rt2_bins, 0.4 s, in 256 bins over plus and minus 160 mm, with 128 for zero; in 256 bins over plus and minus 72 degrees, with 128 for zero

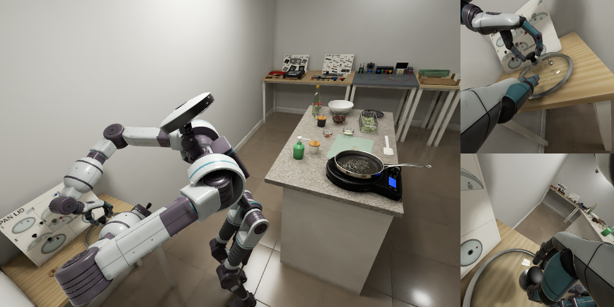R 674 -199 946, 0 0 -100, -74 -67 0, 46, tips 22 25 153, 34 92 155, 9 92 155. L 528 -58 860, 3 -2 -100, -93 37 -4, 35, tips 72 -128 91, 38 -178 119, 6 -189 127. Base. Camera 162 872 1861, -21 -82 -54, -95 31 -10

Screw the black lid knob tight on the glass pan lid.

0 128 127 128 128 128 127 177 128 131 128 128 123 128 128 124 128 128 128 128 128 128 128 183 128 128 128 128 128 128 128 128 128 128 128 128
